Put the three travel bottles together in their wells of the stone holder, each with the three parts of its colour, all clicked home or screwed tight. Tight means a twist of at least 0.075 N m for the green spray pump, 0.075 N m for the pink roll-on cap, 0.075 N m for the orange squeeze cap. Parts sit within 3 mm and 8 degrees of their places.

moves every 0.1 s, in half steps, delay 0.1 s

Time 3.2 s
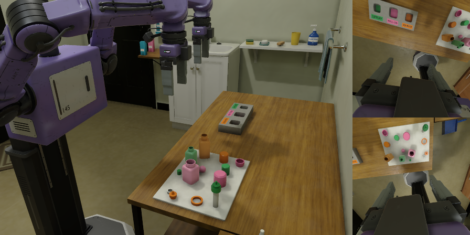C525 R497571447500600500462500407094e424520406 L524572532500600500463500407094e443506513

hold
B502500495
B506500482
B512500464
R501502494 L504500493 B517499448
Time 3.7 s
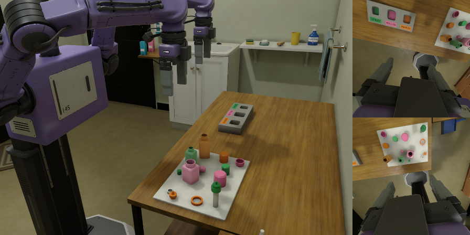C525 R497571441500600500458500409094e422520403 L527572525500600500458500409094e446506509

L503500490 B520499437
R501502491 B522499432
L498500496 B522499433
R497498501 B521499437
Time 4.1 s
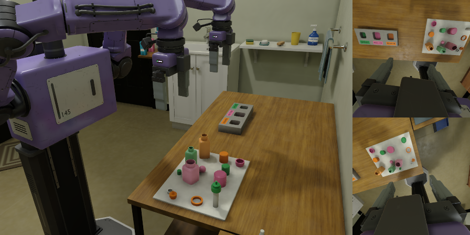C525 R495571418500600500444500417094e415520395 L539572496500600500444500417094e454506497

L499500502 B517499448
B512499464
R500498504 B506500482
L498498508
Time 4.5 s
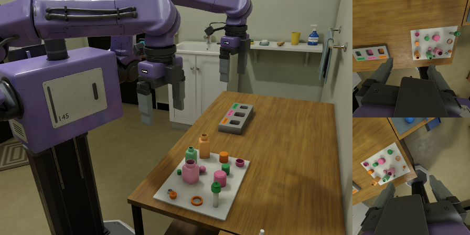C525 R490572399500600501433500426094e406520387 L544572470500600501433500426094e462506482

R501498510 L498498511
hold
hold
hold
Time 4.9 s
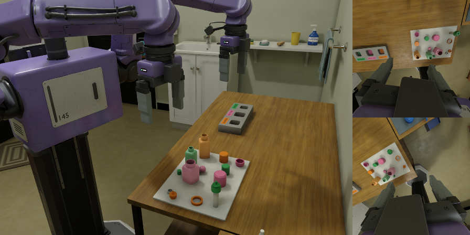C525 R490571401500600500433500426094e407520388 L544572473500600500433500426094e461506482

R499500497
hold
hold
hold
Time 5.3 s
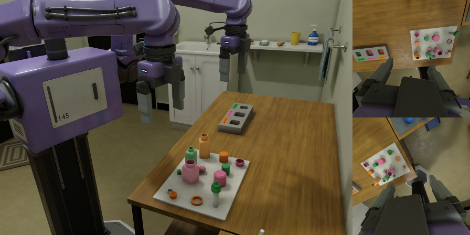C525 R490571401500600500433500426094e407520388 L544572472500600500433500426094e461506482

hold
R496500484500504500500 L493508496500508500500
R492500463500508500500 L485516494500516500500
R481500426500518500500 L468534488500534500500
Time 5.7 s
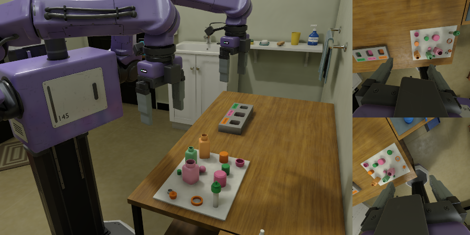C525 R490571399500600500431500427094e406520387 L543573472500600500430500428094e461506482

R470500394500526500500 L452552478500552500460e473488519
R458500368500532500500 L431576471500574500460e466484526
R450500358500534500500 L418592462500590500467e470480543
R444500359500534500500 L407606461500602500500e467488524
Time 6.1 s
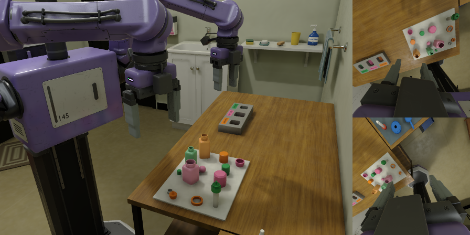C525 R484571379500600500421500439094e400521380 L534584468500600500409500458046e456503485

R441500369500534500500 L404612459500608500500e463500496
R449500395500528500500 L403616460500608500500e465508477
R461500425499520502500 L407616461500604500500e483506485
R478500459 L417608467500590500500e514496508
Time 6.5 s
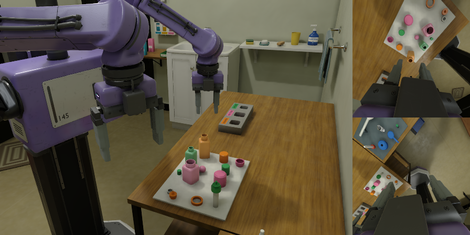C525 R476571362500600501412501452094e394521375 L520600461500600500400500510046e452503485

L434594474500574500500e541492525
R499498497 L454574484499552502500e552492526
L472554488499534502500e549496520
L486530492e534498513
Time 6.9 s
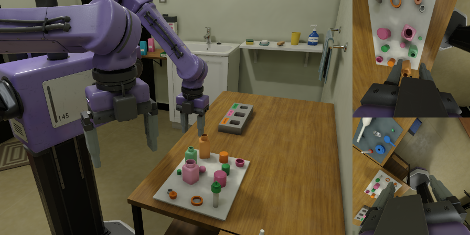C525 R474571359500600500411500455094e392522374 L510616457500600501413500548046e456503487

L493514496
hold
hold
hold
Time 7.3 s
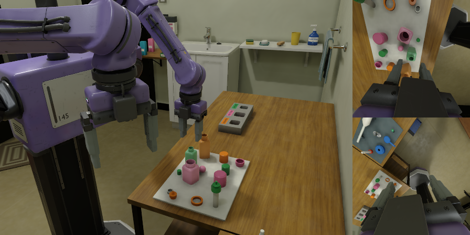C525 R474571358500600500411500455094e392522374 L508618457500600500415500553046e460503488

hold
hold
L500514500
L500532500498498499500
L498562499
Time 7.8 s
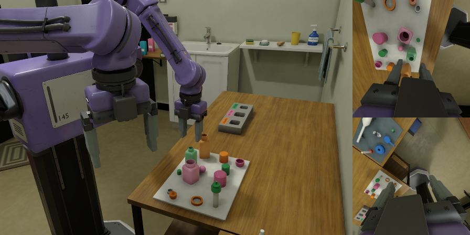C525 R474571358500600500411500455094e392522374 L508620457500600500415500552046e461503487

L498580499500498500500
L500582500
L500568500
L500548500
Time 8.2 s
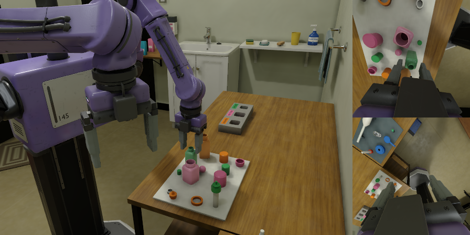C525 R474571358500600500411500455094e392522374 L508633456499600500414499552046e470508482

L499534502
hold
hold
hold
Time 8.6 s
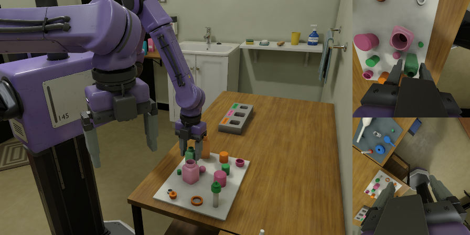C525 R474571358500600500411500455094e392522374 L508637456500600500414500552046e473510480

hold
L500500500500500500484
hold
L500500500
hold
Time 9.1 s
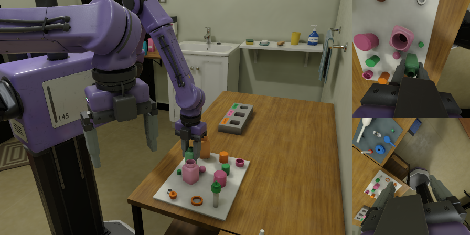C525 R474571358500600500411500455094e392522374 L508637456500600500414500552034e473510480

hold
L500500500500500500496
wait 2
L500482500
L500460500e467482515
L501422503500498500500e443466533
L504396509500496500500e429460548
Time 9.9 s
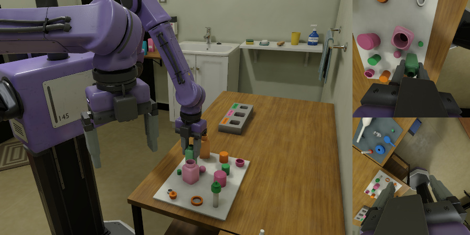C525 R474571358500600500411500455094e392522374 L508634456500600500414500552034e471509481

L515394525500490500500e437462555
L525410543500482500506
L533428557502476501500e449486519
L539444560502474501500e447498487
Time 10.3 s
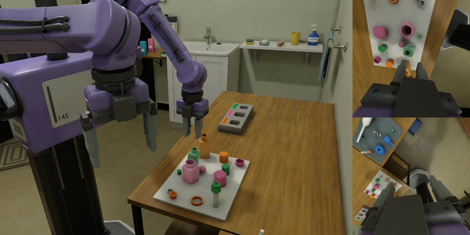C525 R474571358500600500411500455094e392522374 L511617461500600500411500546030e461503489

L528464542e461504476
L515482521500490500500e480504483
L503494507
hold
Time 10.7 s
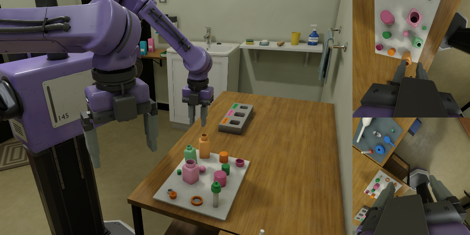C525 R474571358500600500411500455094e392522374 L515611467500600500407500537030e454502488

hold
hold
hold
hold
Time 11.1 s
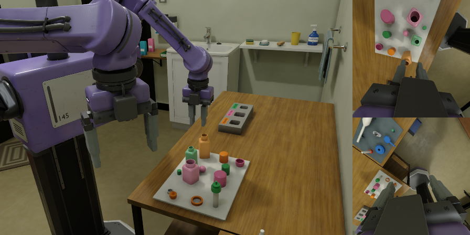C525 R474571358500600500411500455094e392522374 L515611468500600500407500537030e454503487

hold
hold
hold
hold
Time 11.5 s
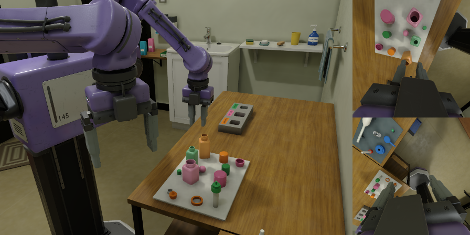C525 R474571358500600500411500455094e392522374 L515611468500600500407500537030e454503487

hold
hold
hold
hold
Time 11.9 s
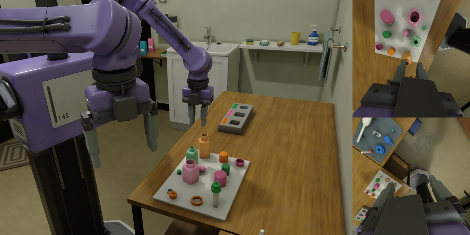C525 R474571358500600500411500455094e392522374 L515611468500600500407500537030e454503487

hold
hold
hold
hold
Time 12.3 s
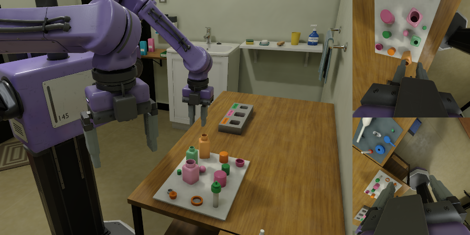C525 R474571358500600500411500455094e392522374 L515611468500600500407500537030e454503487

L493508491500504500500e510498506
L488520481500510500500e518498509
L477540461500518500500e525502497
L468552448500524500516e531508488
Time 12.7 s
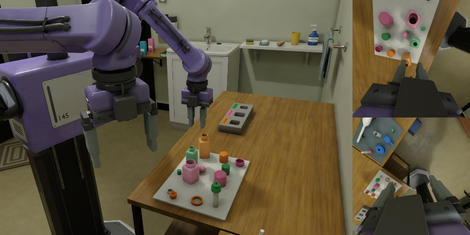C525 R474571359500600500411500455094e392522374 L513614465500600500409500541030e456503488

L467550446500524500500e529510482
L473540456500518500500e521510485
L483524474498510499500e512506488
hold
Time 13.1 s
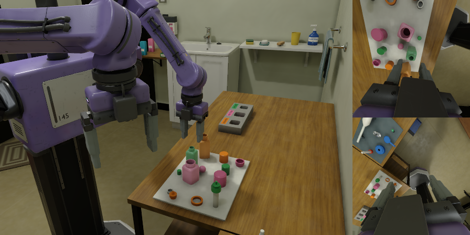C525 R474571358500600500411500455094e392522374 L509622457500600501414500551046e460504485

hold
hold
hold
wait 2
L502510501
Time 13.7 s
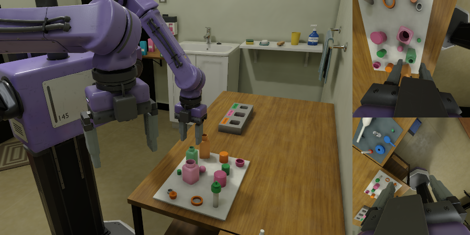C525 R474571358500600500411500455094e392522374 L508622457500600500414500551046e460504485

L503526502
L504550500
L503566499
L500566500
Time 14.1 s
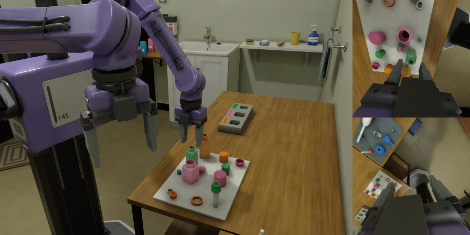C525 R474571359500600500411500455094e392522374 L509626457500600500414500551046e463505483

L500554500
L500538500
L500528500
hold
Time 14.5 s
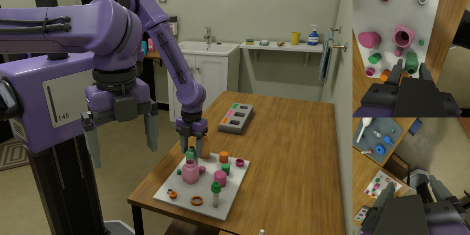C525 R474571358500600500411500455094e392522374 L509635457500600500414500551046e470509479

hold
hold
hold
L497500501500500500484
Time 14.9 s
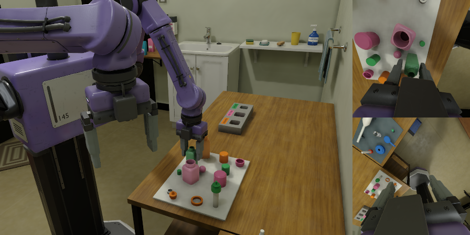C525 R474571358500600500411500455094e392522374 L509637457500600500414500551046e472510478

hold
hold
L500500500
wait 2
L500482500
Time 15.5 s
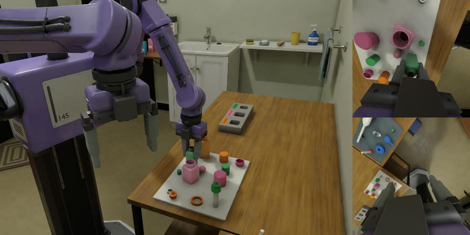C525 R474571358500600500411500455094e392522374 L509637457500600500414500551034e471510478

L500460500e470484515
L502424504e444468532
L507394511500496500500e428462546
L523380539500484500500e431460561
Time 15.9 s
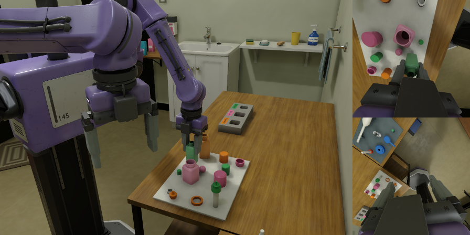C525 R474571358500600500411500455094e392522374 L509630457500600500414500551034e467508480

L544382571502470501500e437470551
L564402603501456503500e455484532
L578422623502448501500e481492516
L585442635500442500500e510496515
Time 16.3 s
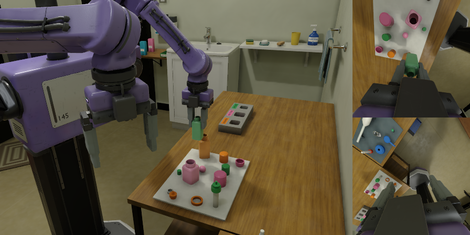C525 R474571359500600500411500455094e392522374 L516612469500600500407500536034e457502489

L590456642501440498500e536498517
L591468648503438499500e556502519
L592478650503436499500e570508516
L592486650503436499500e582518503
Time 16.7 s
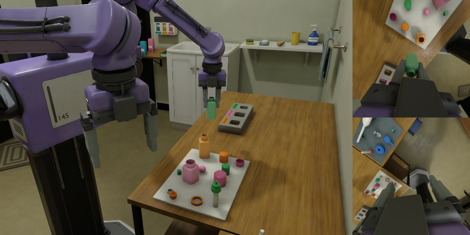C525 R474571358500600500411500455094e392522374 L531604491500600499400500503034e460501493

L594492651503436499500e592524506
L594496651503436499500e600528520
L593502653503436499500e606532538
L593510653503436499500e607540550
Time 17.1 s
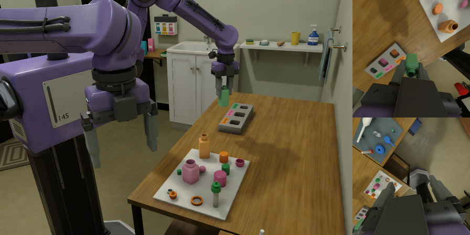C525 R474571358500600500411500455094e392522374 L546602515499600499405499468034e475504495

L593516653503436499500e608548557
L593524653503436499500e607560566
L592532650503438499500e605570574
L591544648503438499500
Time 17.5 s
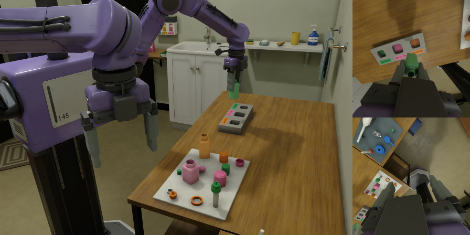C525 R474571358500600500411500455094e392522374 L561605540499600499423498436034e492511504

L587556643504440498500
L578572631504446498500
L564584611502454497500
L544582578501468498500
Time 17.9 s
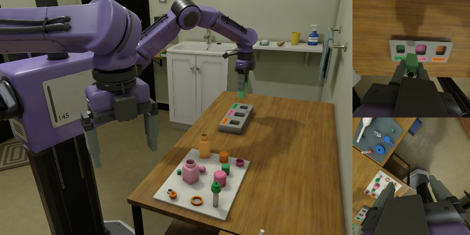C525 R474571359500600500411500455094e392522374 L576616564499600500450499414034e511530522

L526568546501480498500
L510542522
hold
hold
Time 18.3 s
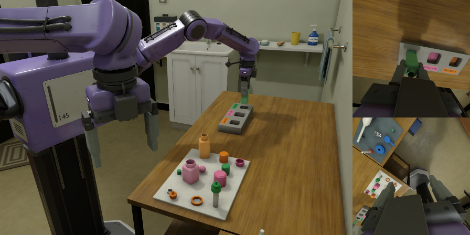C525 R474571359500600500411500455094e392522374 L579625570499600500457499410034e514538527

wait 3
L500500500
hold
hold
L501510498
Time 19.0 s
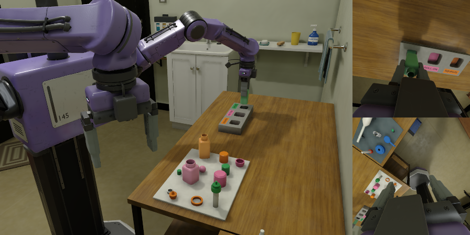C525 R474571358500600500411500455094e392522374 L579625570500600500458500409034e514538527

L503522499500502500500
L503530499
L502530501
L500532500
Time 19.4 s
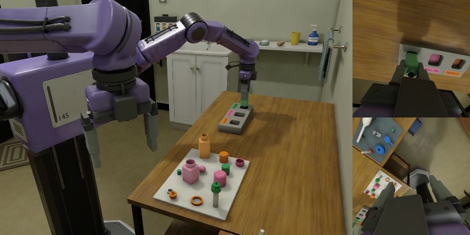C525 R474571358500600500411500455094e392522374 L579628570499600500457500410034e515540527

L500532500
L498534499
L500530500
L500520500
